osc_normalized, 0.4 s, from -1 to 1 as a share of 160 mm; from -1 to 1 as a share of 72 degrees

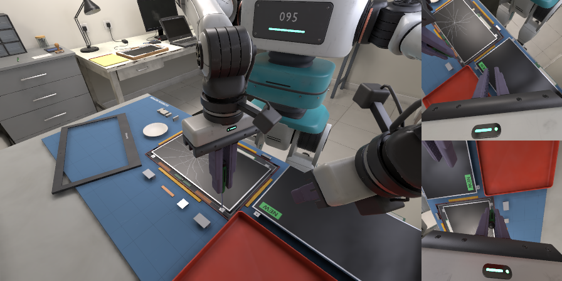R 551 44 105, 0 0 -100, 91 -42 0, 13. L 500 193 119, -32 -38 -87, -77 63 0, 16. Base. Camera 801 195 443, -65 -46 -61, -56 83 -2

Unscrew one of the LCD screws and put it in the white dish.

[-0.006, -0.001, -0.044, 0.000, 0.000, 0.024, 1.00, 0.000, 0.000, 0.000, 0.000, 0.000, 0.000, 0.74, 0.000, 0.000, 0.000]
